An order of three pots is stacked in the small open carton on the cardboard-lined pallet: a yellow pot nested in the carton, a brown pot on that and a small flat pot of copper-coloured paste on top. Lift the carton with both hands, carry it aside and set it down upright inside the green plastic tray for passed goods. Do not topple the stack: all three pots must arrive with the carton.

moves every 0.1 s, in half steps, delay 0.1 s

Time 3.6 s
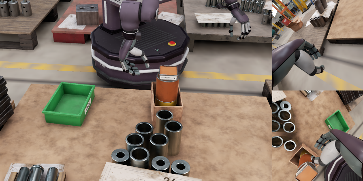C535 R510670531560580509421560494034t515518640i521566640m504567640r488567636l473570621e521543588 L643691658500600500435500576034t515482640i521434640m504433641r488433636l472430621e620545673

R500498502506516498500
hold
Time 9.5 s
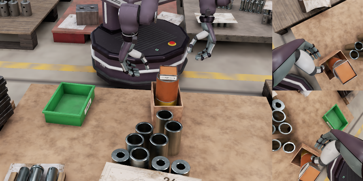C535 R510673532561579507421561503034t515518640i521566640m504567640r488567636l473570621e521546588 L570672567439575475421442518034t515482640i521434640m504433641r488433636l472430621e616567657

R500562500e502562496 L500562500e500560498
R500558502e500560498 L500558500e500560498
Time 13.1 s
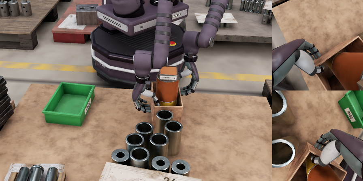C535 R524721533561579507421561503034t515518640i521566640m504567640r488567636l473570621e528590585 L557720566439575475421442518034t515482640i521434640m504433641r488433636l472430621e607608647

hold
Rt500505500i500496500m500495500r500495500l500495500 Lt500495500i500504500m500506500r500505500l500505500
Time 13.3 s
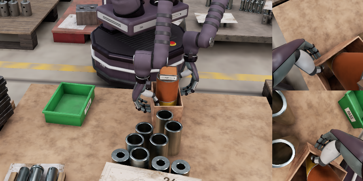C535 R524721533561579507421561503029t515520640i521564640m504564640r488565636l473567621e528590585 L557720566439575475421442518029t515480640i521436640m504436641r488435636l472433621e607608647

Rt500504500i500496500m500495500r500495500l500495500 Lt500496500i500504500m500506500r500505500l500505500
Rt500504500i500496500m500495500r500495500l500495500 Lt500501500i500504500m500506500r500505500l500505500
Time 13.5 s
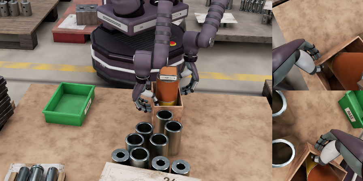C535 R524721533561579507421561503025t515522640i521562640m504562640r488562636l473565621e528590585 L557720566439575475421442518024t515478640i521438640m504439641r488438636l472435621e607608647

Rt500504500i500496500m500495500r500495500l500495500 Li500504500m500506500r500505500l500505500
Rt500499500i500496500m500495500r500495500l500495500 Li500504500m500506500r500505500l500506500
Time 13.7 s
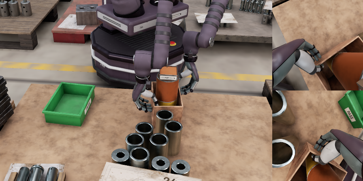C535 R524721533561579507421561503018t515525640i521559640m504558640r488558636l473561621e528590585 L557720566439575475421442518020t515478640i521441640m504444641r488442636l472440621e607608647

Ri500496500m500499500r500495500l500495500 Li500504500m500506499r500505500l500505500
Ri500496501m500501500r500495500l500495500 Li500505500m500503499r500505500l500506500
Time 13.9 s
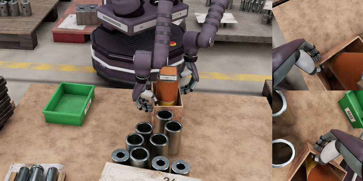C535 R524721533561579507421561503017t515525640i521557640m504557641r488556636l473558621e528590585 L557720566439575475421442518019t515479640i521443640m504447641r488444636l472442621e607608647

Ri500496501m500501500r500495500l500495500 Li500505500m500501499r500505500l500506500
Rt500506499i500498499m500498499r500498500l500498500 Li500505500r500505500l500505500
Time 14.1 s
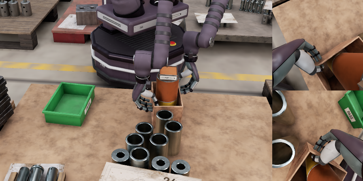C535 R524721533561579507421561503018t515523640i521555641m504557641r487552636l473554621e528590585 L557720566439575475421442518017t515479640i521447640m504448641r487448636l472447621e607608647

Rt500509498i500498498 Li500505500r500505500
Rt500509498i500497498m500496499r500498499 Lt500498500i500501500
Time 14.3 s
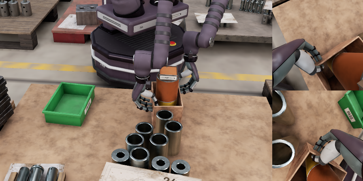C535 R524721533561579506421561503017t515523640i521554641m504557640r487551637l473552621e528590585 L557720566439575475421442518016t515479640i521449641m504447641r487451636l472450621e607608647

Ri499496498l500499500 Lt500491498i500503498m500502499r500502499
Rt500508499i499495498 Lr500502499
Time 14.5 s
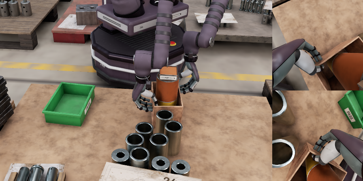C535 R524721533561579507421561503014t515526639i521554640m504555640r487552637l473553621e528590586 L557720566439575475421442518015t515479640i521450641m504448640r487452637l472451621e607608647

R500494500t501509499m500496499r501497498 L498494502t500491498i499503498m500503499l500501500
R500488500500502498500t501510498i500494498r501496498 L498488502t500492499i499504499r501503498
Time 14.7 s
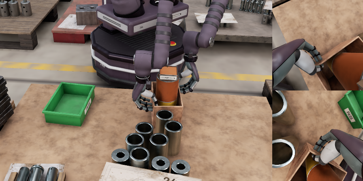C535 R524721533561579507421561503013t515526639i521554640m504555640r487552637l473552621e529590586 L557720566439575475421442518012t515476639i521450640m504448640r487451637l472451621e607608647

R500480500t501511498 L498480502t500491499i499505499m500504499r501504498
R500474500 L498474500i500506498m500505498
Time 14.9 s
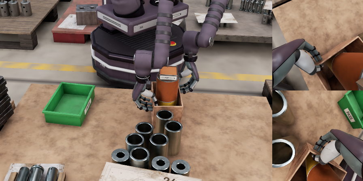C535 R524720533561579507421561503012t515527639i521554640m504556641r487552636l473552621e529590586 L557720567440576475420442518012t515475639i521450640m504448641r487451636l472452621e607608647

R500472500t500511497i499492497m500494497 L500470500t501490498m500506497
R500474500 L500472500i499508497m501507497
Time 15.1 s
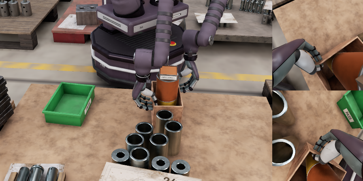C535 R524719533561579506421561503011t516529639i521554640m504556641r487551636l473552621e529589586 L557718567440576475420442517011t515475639i521449641m504448641r487452636l472452621e607607647

R502480500t500512497i499491497m501493497 Lt500489497i499508496
R500482500t500512497i499490496m501492497 L500484500t500488497
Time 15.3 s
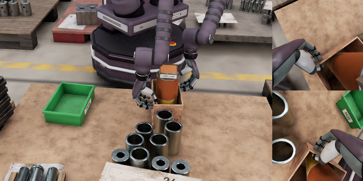C535 R524717533560579506420560503010t516529639i521554640m504555640r487551636l473552621e529587587 L557716567440576475420443517011t516475639i521450641m504448641r487452636l472452621e607605648

R500488500t500513497i499489496 Lt500487497i499508496m500507497
Rt500514496i499489495 Lt500486496i499509496
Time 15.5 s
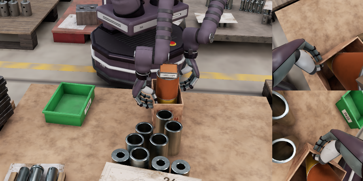C535 R524716533560580506420560503010t516530639i521554640m504555640r487551636l473552621e529587587 L557715567440576475420443517010t515475639i521450640m504448641r487452636l472452621e607605648

Lt500485496m500508496
Rt500516495i499488495m500491496r501496498 Lt501484496i499510496r501504498
hold
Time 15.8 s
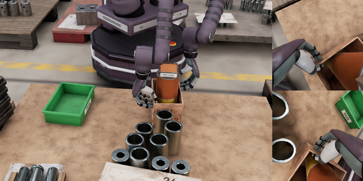C535 R524716533560580506420560503009t516530639i521553640m504555640r488551636l473552621e529586588 L557715566441576475420443517010t515474639i521450640m504448641r487452636l472452621e607604648

Rt500518495i499487495 Lt501482495i499511495
R502494500 L498494502
Rt500519494i498486494m501490496 Lt501480494i498512494m500509495
Rt500520493i498485493m501490495
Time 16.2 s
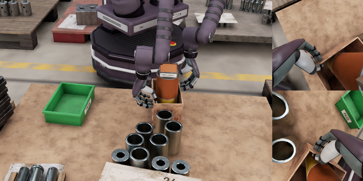C535 R524716533560580506420560503009t516530639i521553640m504555640r488551635l473552621e529587588 L557715566441577475419443517010t516474639i521450640m504448641r487452636l472452621e607604648

L498496502498502506500t501479494i498513494m501510495
L498496502t501478494
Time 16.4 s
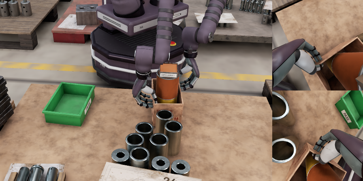C535 R524716533560580507420560503008t516531639i521553641m504555640r488551635l473552621e530587588 L557715566441577475419444517009t515474639i521450640m504448640r487452636l472452621e606604648

hold
Lt501477493i499515493m500510495r501505498
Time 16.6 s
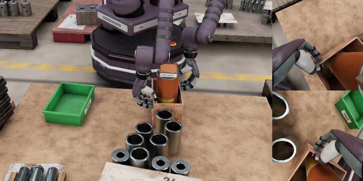C535 R524716533559580507420559503008t516531638i521553640m505555640r488551635l473552621e530587588 L557715566441577475419444518009t515473639i520450640m505449640r487452636l472452621e607604648

R502490500 L498490502
R502480500 L498482502
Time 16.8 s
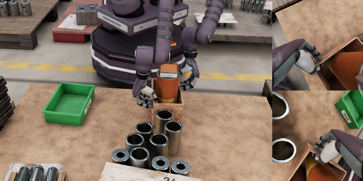C535 R524716533559580507420559503008t516531639i521553640m505555640r488551635l473552621e530587588 L557715566441577475419444518009t515473639i520450640m505449640r487452636l472452621e606604648

R502466500 L498466502
R500452500 L498452502
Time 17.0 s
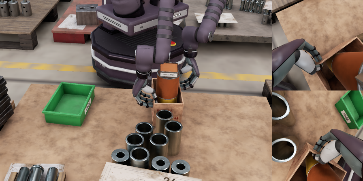C535 R524715533559580507419559503008t516530639i521553640m505555640r488551635l473552621e530586588 L557714566441577475419444518008t515473639i521450640m504449640r487452636l472452621e607603648

R498436502 L496436502
R494422502 L492422503
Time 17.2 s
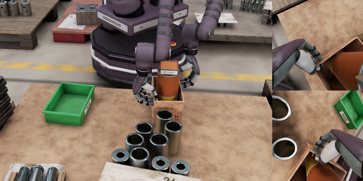C535 R524711532559580507419559503008t516530638i521553640m505555640r488551635l473552621e530584589 L557710566441577475419444518009t515473639i521450640m504449640r487452636l472452621e607601649

R486406503 L484408503
R472396506 L472396504
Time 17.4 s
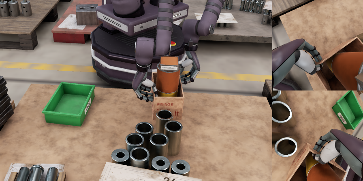C535 R523705533559580506419559503008t516531638i521553640m505555640r488551635l473552621e529580591 L557704566441577475419444518008t515473639i521450640m504449640r487452636l472452621e607598650

R454394508 L454394508e495446516
R433400513502504494500 L435400509501504508500e485446511
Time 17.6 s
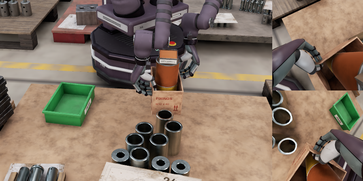C535 R521697533559580506419559503008t516531638i521553640m505554640r488551635l473552621e528574594 L554696567441577475419444518008t515473639i521450640m504449640r487452636l472452621e607593651

R415414515502506494500 L417414511501506508500e476456502
R399430518 L403430512
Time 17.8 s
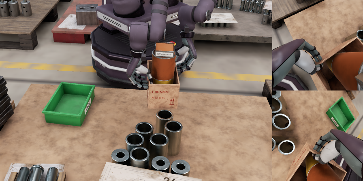C535 R516689534559580506419559504008t516530638i521553640m505554640r488551635l473552621e525568596 L549688567441577475419444518008t515473639i521450640m504449640r487452636l472452621e606588652

R391444519500506494500 L395444512500506506500
R385456519500506494500 L389456513498506506500
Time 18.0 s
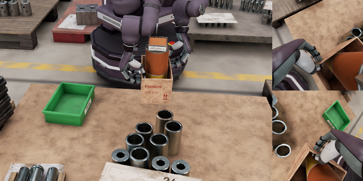C535 R508684535559580506419559505008t516531638i521553640m505554640r488551635l473552621e521564597 L542683568441577476420444519008t515473639i521450640m504449640r487452636l472452621e602584652

R381466517500506494500t499520494i499485493m500489495r500497499e431472487 L387466511498508506500
R379472518499506492500e428480484 L385472511
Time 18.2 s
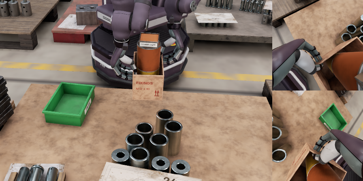C535 R499681537559580505419559506008t516531638i521553640m505555640r488551635l473552621e516560598 L533680569441577476420444520008t515473639i521450640m504449640r487452636l472452621e598581650

R377478518500506494500e426486480 L382478509501506508500
R377482518500506494500 L382482509501506508500
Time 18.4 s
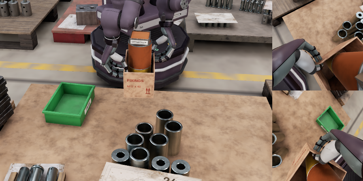C535 R489679538560580504420559507008t516530639i521553640m504554640r488551635l473552621e512559597 L524678570440577477420444521008t515473639i521450640m504449640r487452636l472452621e593580648

R377486516500506494500 L382486507501508508500
R377490516500506494500 L380490507
